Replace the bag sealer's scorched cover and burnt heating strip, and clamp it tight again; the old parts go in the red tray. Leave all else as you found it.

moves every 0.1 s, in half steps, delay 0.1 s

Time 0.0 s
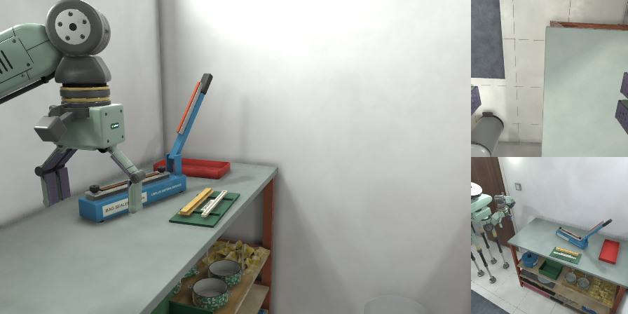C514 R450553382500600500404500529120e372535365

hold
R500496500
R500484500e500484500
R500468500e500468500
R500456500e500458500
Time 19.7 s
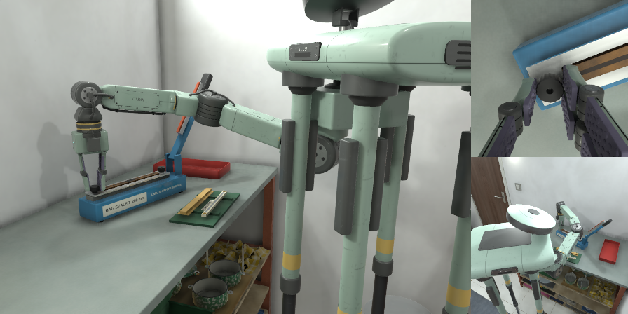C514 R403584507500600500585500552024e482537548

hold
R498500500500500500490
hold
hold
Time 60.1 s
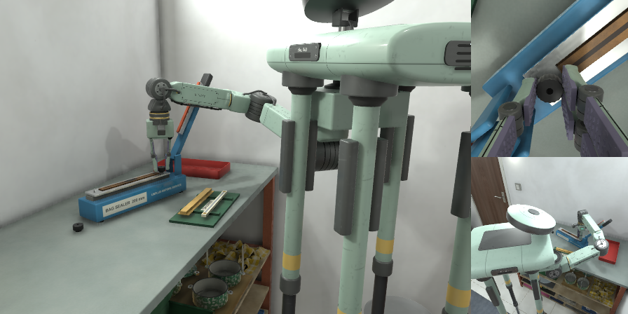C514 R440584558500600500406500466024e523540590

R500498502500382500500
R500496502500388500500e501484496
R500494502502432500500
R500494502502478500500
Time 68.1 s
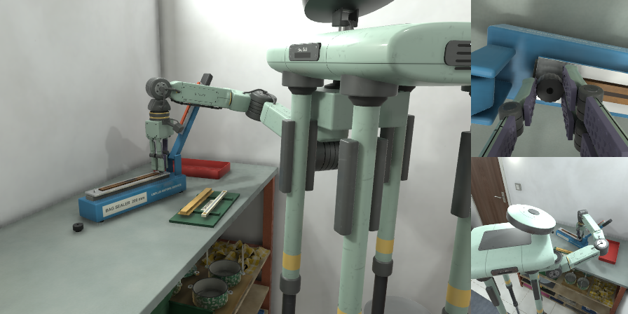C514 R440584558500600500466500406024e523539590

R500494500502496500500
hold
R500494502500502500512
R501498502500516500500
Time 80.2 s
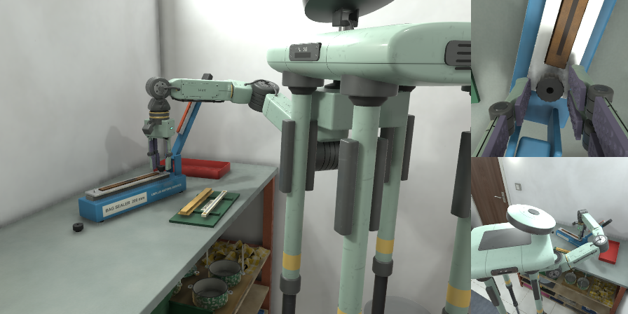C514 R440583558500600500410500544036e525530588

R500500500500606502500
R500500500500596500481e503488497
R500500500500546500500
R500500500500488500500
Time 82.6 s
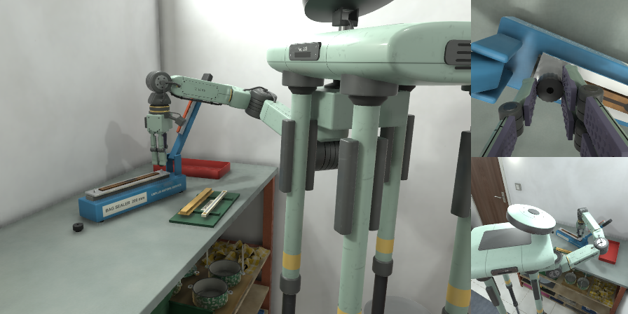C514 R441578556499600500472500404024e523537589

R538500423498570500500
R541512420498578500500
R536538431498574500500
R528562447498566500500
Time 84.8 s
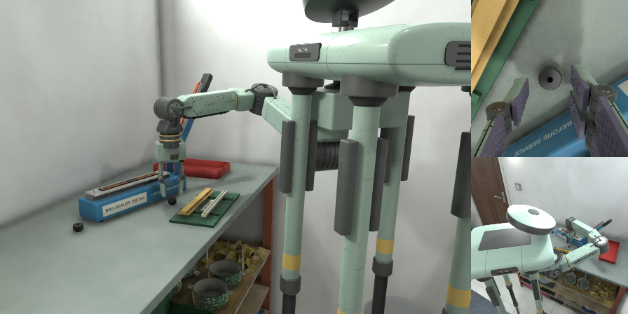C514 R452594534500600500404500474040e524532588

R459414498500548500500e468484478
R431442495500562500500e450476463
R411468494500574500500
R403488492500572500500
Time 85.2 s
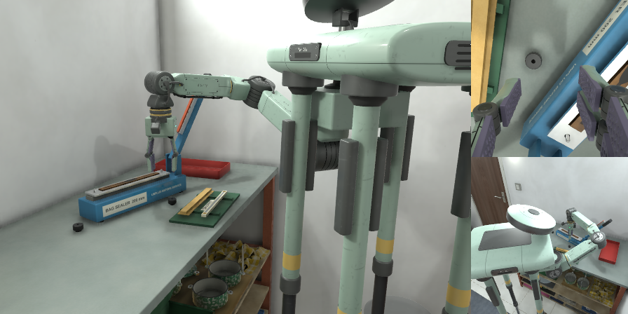C514 R443577534500600500400500510059e518526583

R409498494500560500500
R429502495501546502500
R451504498501532502500
R475502500501516502500
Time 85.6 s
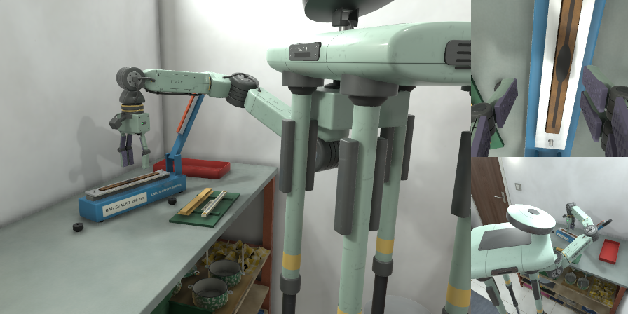C514 R424575533501600500415501553062e505524572

hold
hold
R500502500
hold
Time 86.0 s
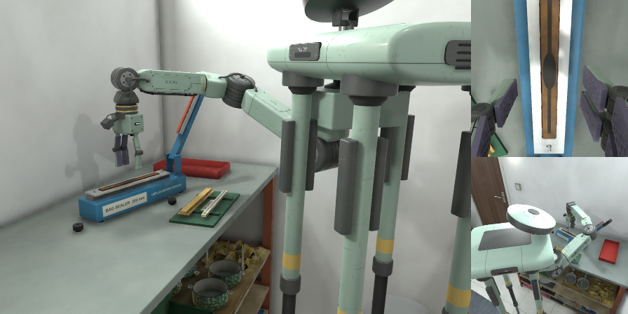C514 R421576533500600500419500559062e503524570

hold
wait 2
R500502500
hold
hold
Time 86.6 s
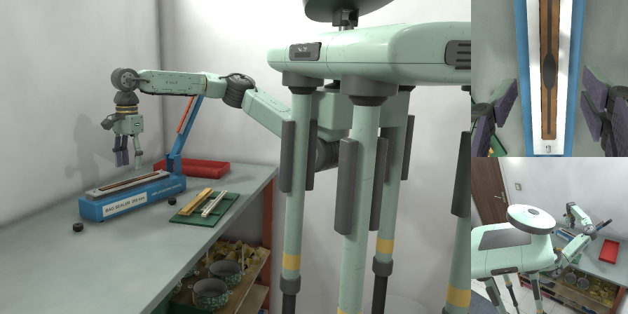C514 R421576533500600501419500559062e503525570

hold
R500514500
R500530500
R500540500498500500500
R500542500
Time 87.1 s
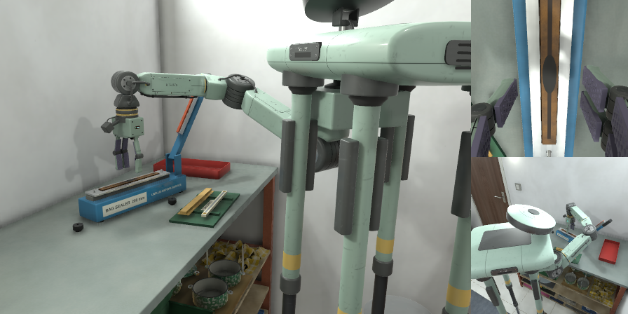C514 R421580532500600500419500559062e503527571

R500538500
R500530502
R500516502
hold
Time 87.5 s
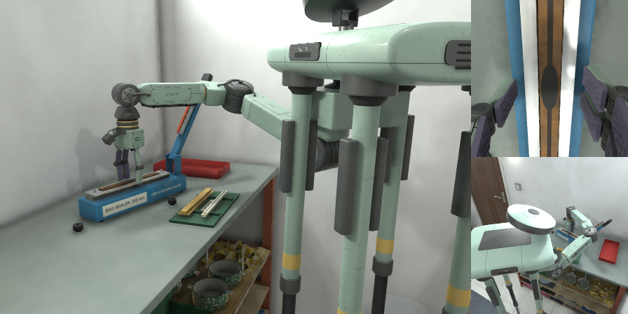C514 R421587533500600500419500559062e502530573

hold
R500498500500500500478
hold
hold
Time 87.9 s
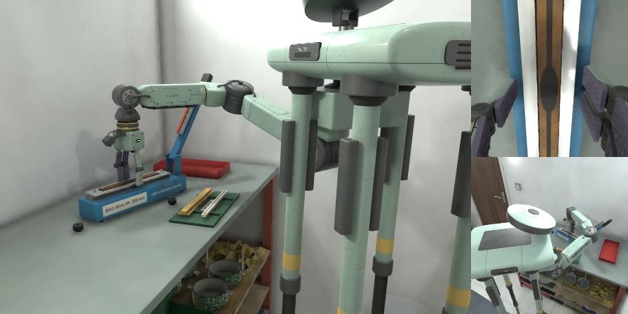C514 R421588533500600500419500559061e502530573

hold
hold
hold
hold
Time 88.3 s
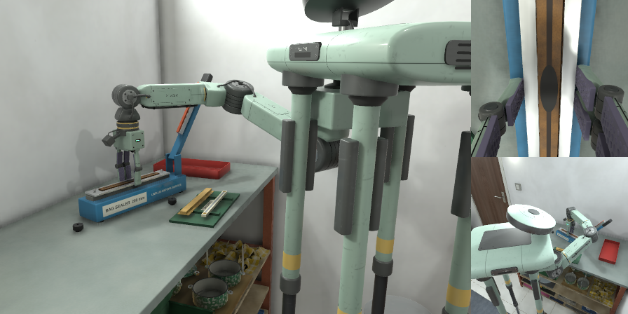C514 R421588533500600500419500559048e502530573

R500500500500500500490
hold
hold
hold
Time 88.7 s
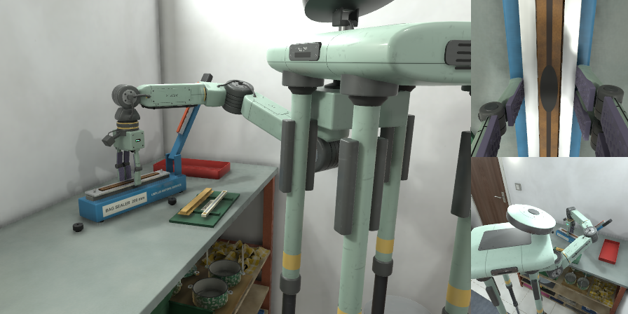C514 R421588533500600500419500559047e502530573

hold
R500482500
R501462496
R504448474
R508450451e486488480
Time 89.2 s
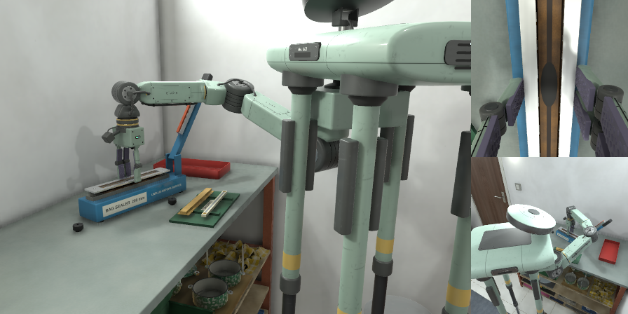C514 R421584532500600500419500559047e503528572

R510470426e475504477
R512490410e470504472
R514500403
R514504403500500500500
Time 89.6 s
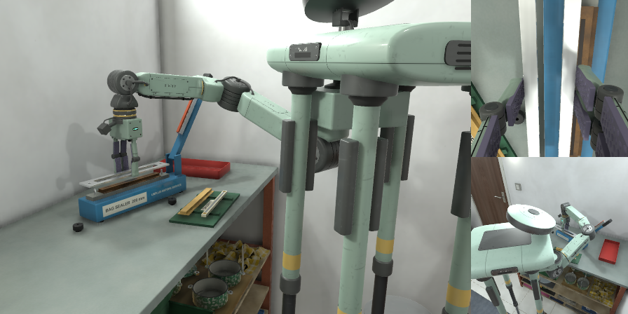C514 R423577518500600500419500559047e498527567

R513520406
R510540420
R507566446
R505584470
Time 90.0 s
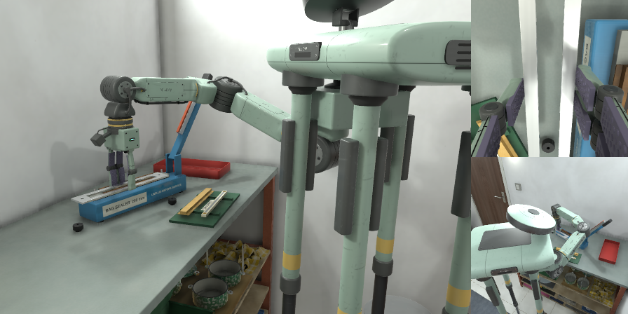C514 R426582498500600501419500559047e492527559

R502584490
R500576498
R500554500
R500536502
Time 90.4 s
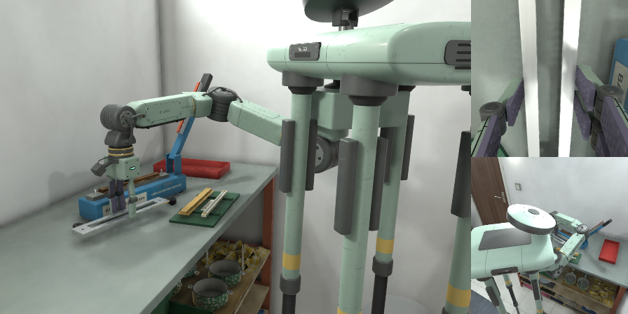C514 R427600494500600500419500559047e489535559

R500518500
hold
hold
hold
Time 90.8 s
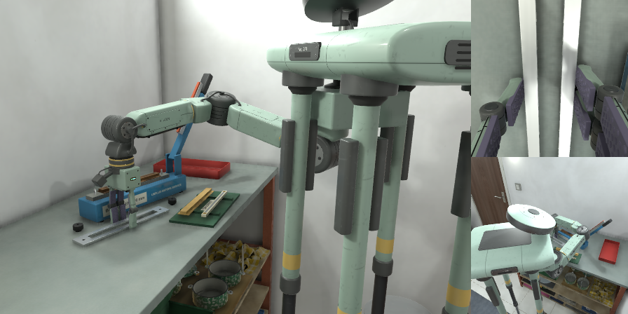C514 R427605494500600500419500559047e488538560

hold
hold
R500498500
hold
R500498500
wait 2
R500500502
R501506502
R502510500
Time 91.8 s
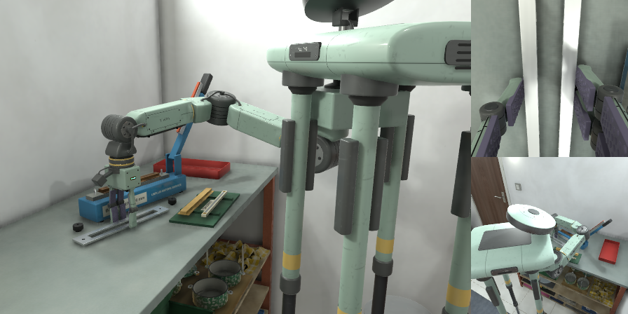C514 R427605494500600500419500559047e488538560

R500510500
R500500500
hold
hold
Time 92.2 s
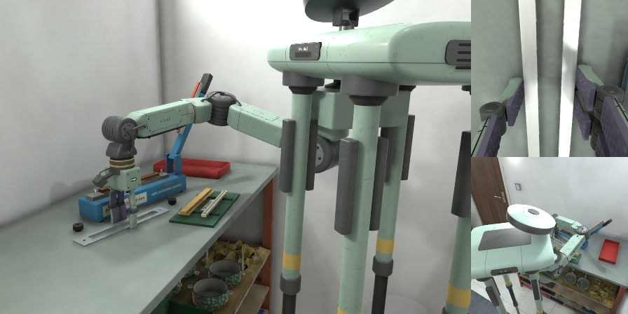C514 R427606494500600500419500559047e488538560

hold
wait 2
R500500498500500500513
hold
hold
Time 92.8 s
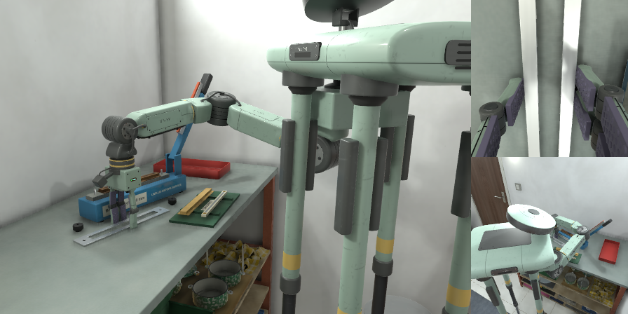C514 R427605494500600500419500559050e488538560

hold
R500496500
R500478500
R498456500
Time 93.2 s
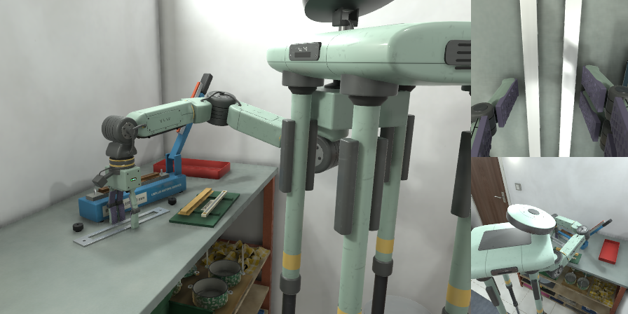C514 R427605494500600500419500559060e488538560

R498430500
R500412502
R499406514
R496410532500500500476
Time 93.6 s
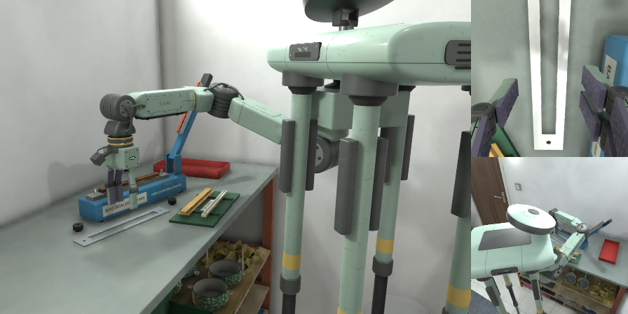C514 R427589494500600500419500559060e490532559

R491434560
R487460583
R486484597
R485496601
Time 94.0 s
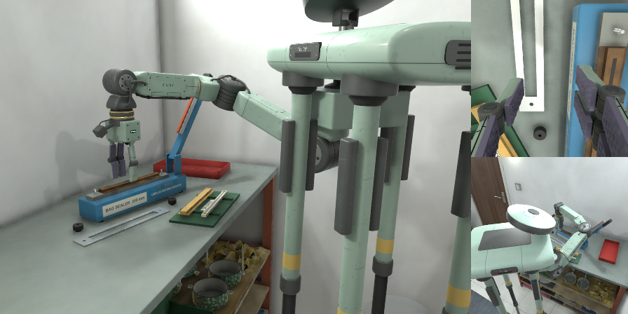C514 R425576509500600500419500559045e495526562

R487502594
R488502588
R491500568
R493500544
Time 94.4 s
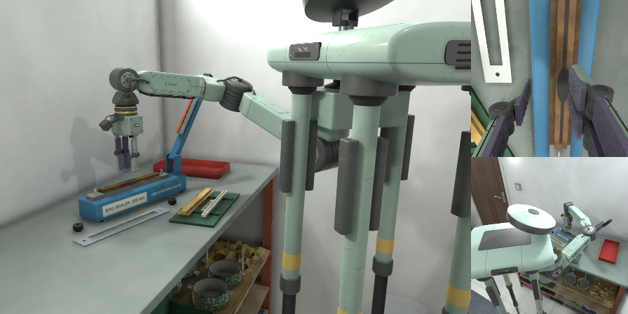C514 R422576528500600499419500559036e501528570

R497500520
hold
hold
R500502498
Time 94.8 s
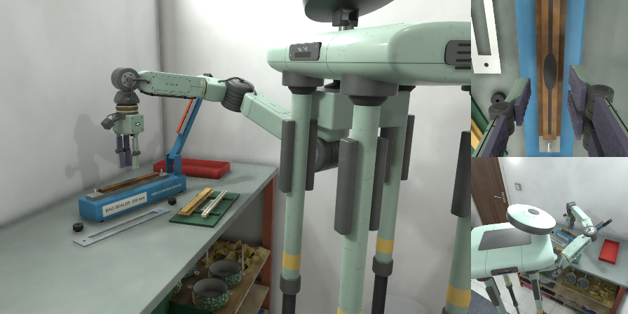C514 R422576532500600500419500559036e502528572

R498514500
R498528500
R500538500
R500540502
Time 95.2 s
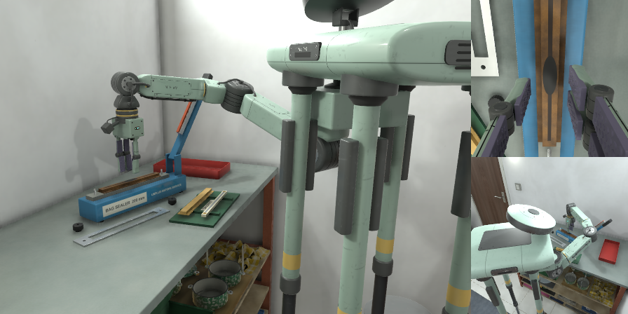C514 R421580532500600500419500559036e502529572

R500536502
R500528500
R502516500
hold
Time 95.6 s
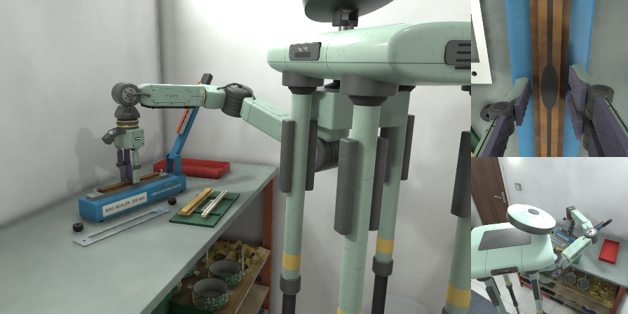C514 R421587532500600500419500559036e502533573

hold
R500500500500500500480
hold
hold
hold
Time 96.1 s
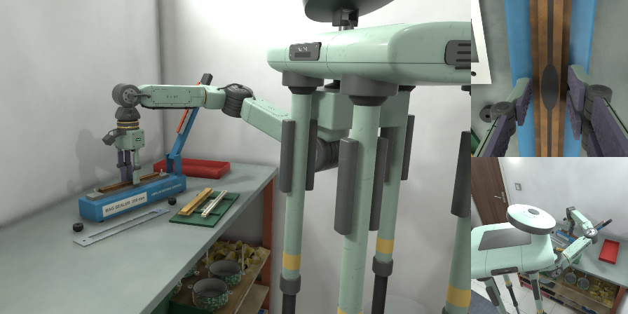C514 R422587533500600500419500559031e502533574

hold
hold
hold
R500500500500500500496
hold
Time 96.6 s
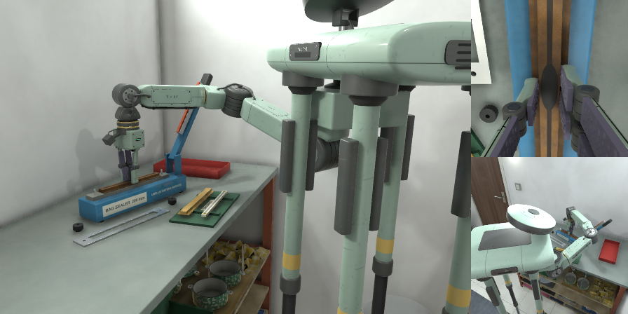C514 R422587533500600500419500559019e502533574

hold
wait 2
R500476500
R506456500
R535450501502502500500
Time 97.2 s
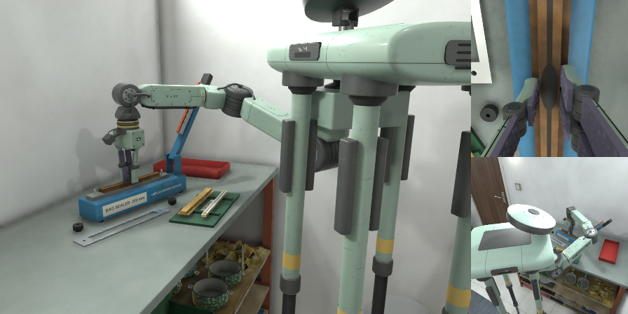C514 R421585533500600500419500559019e502532573

R567460504
R594482505500504498500
R606502506499504498500
R608512515499504498500
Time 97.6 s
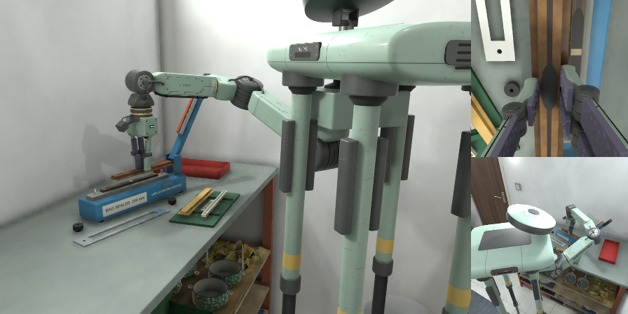C514 R434577533499600501420499560019e512527579

R605514526499504498500
R601514542499510498500
R592516554499516498500
R584516568499524498500
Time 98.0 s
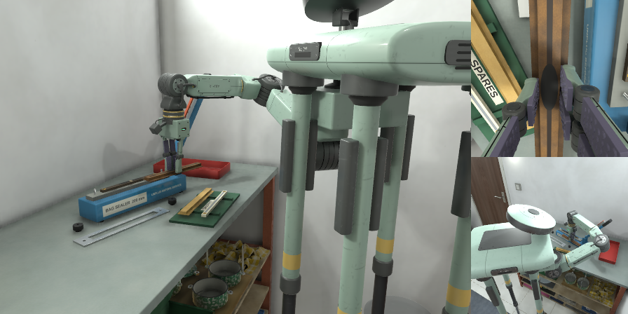C514 R460581540499600501424499565019e538527591

R573516578499530498500
R569516587500530498500
R565516586500526498500
R564516588500528500500
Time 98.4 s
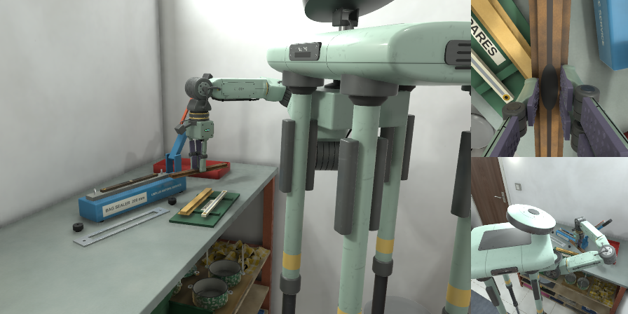C514 R474584555500600500437500578019e555529595

R563514588500528500500
R560514589502530499500
R556514590502532499500
R555514594500532500500
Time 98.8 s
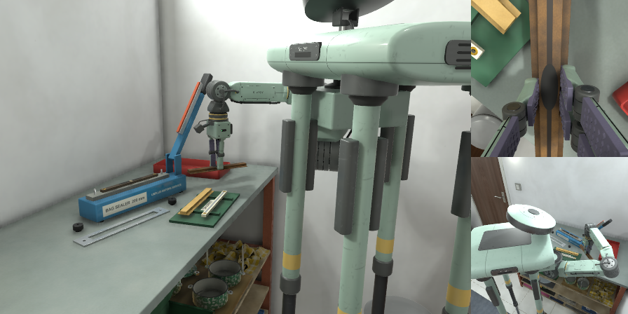C514 R488587575500600500455500590019e575532595

R551512593500532500500
R548512597502532499500
R544510598502532499500
R534508593502534500500
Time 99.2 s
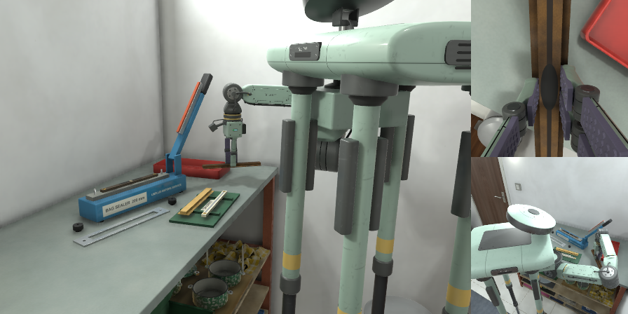C514 R499590596500600500479500598019e589535592

R522508584500538500500
R495506579502536500500
R467506572502532500500
R433504562502528500500
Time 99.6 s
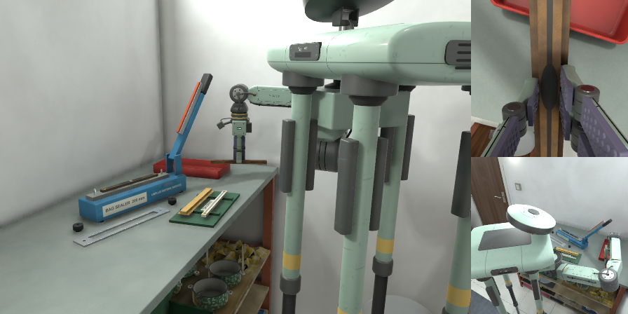C514 R504592615500600500506500600019e591536592

R406502545502522500500
R393500533502520499500
R391500524502518500500
R391498516503512503500
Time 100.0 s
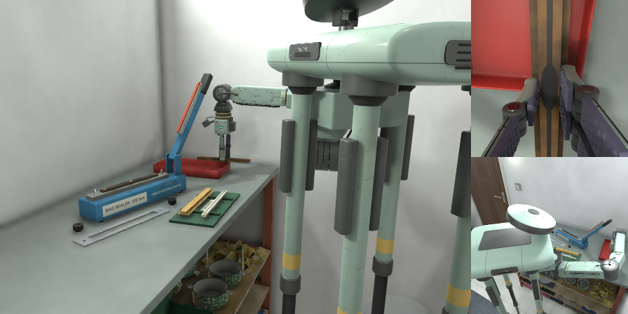C514 R486593626501600499525500597019e571537597

R398498512
R418498506502502500500
R444500500
R469500499
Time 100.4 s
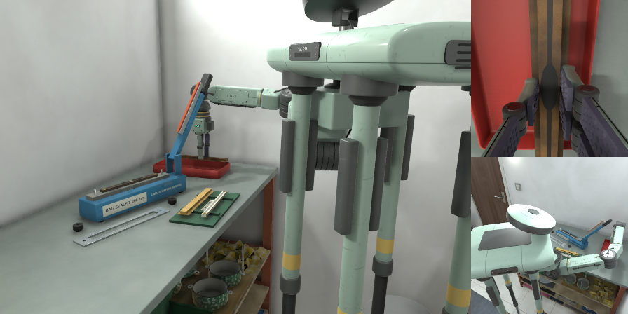C514 R466592629501600500531500595019e550538597

hold
hold
hold
R494514484
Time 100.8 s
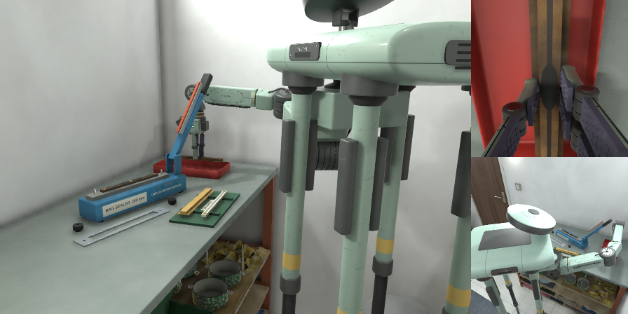C514 R462593629500600501531499595019e546538597

R489530470
R489538468
R490536475500498502500
R494532484
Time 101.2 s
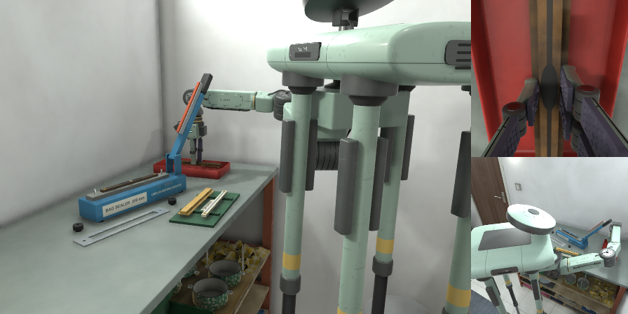C514 R461598624500600501531499595019e547540597

R498528493498500501513
R500516498
R500504500500500500500
hold
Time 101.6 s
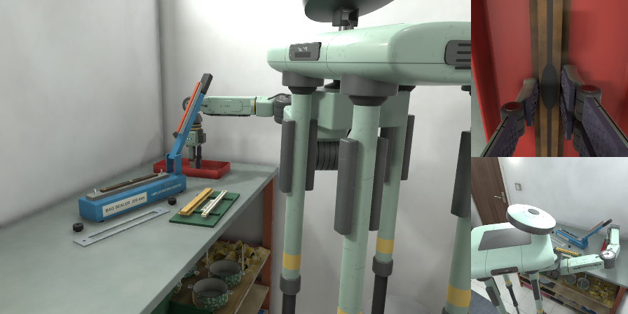C514 R460604622500600500530500595024e547543598

hold
hold
R506480501
R517460506
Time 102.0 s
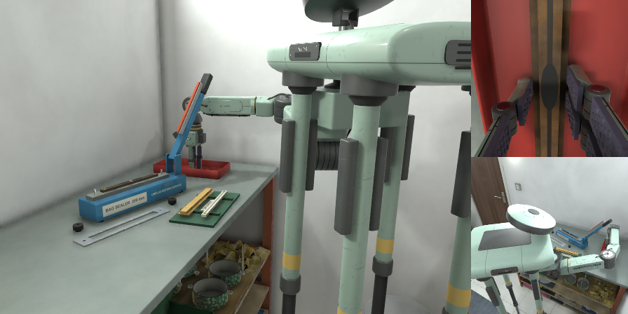C514 R460603622500600500530500595032e547543598

R548454516
R579464524500496500497
R596478512500488500500
R605488493498480500500
